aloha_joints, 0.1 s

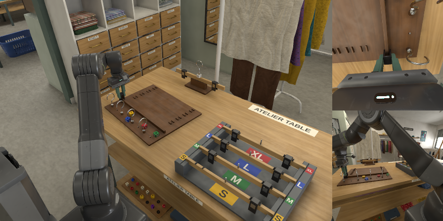R joints -47 56 46 0 78 -33, 565 447 54, 0 0 -100, -99 17 0, 21. Torso joints 343. Base. Camera -177 -564 834, 59 54 -59, 65 -76 -5
[-0.822, 0.977, 0.811, -0.002, 1.353, -0.583, 0.19, 0.343, 0.000, 0.000, 0.000]

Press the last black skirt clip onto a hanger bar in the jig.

[-0.819, 0.944, 0.785, -0.002, 1.411, -0.586, 0.00, 0.343, 0.000, 0.000, 0.000]
